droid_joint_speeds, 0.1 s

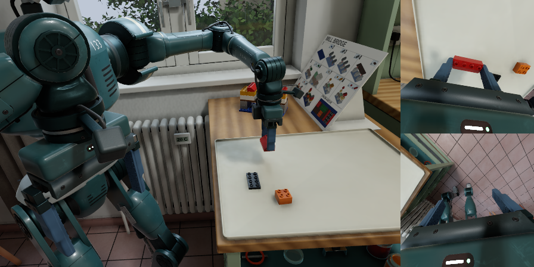R joints 79 44 -58 119 -85 115 -106, 377 -178 1075, 0 0 -100, 0 -100 0, 110. L joints 88 67 -98 107 -94 80 71, 428 331 924, 1 0 -100, 52 -85 0, 62. Torso joints 417. Base. Camera 636 -314 1315, -50 73 -47, 84 53 -9

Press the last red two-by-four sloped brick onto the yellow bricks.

[0.00, 0.00, 0.00, 0.00, 0.00, 0.00, -0.01, 0.00, 0.21, 0.57, 0.17, 0.16, 0.25, 0.35, -0.67, 0.52, 0.000, 0.000, 0.000, 0.00]
